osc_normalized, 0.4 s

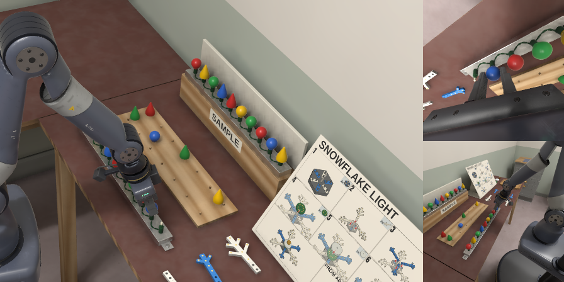R 442 4 868, 31 0 -95, 0 100 0, 28. Camera 72 -1093 2113, 31 68 -66, 94 -32 11

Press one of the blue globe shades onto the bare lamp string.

[-0.011, 0.002, -0.099, 0.000, 0.000, 0.000, 1.00]
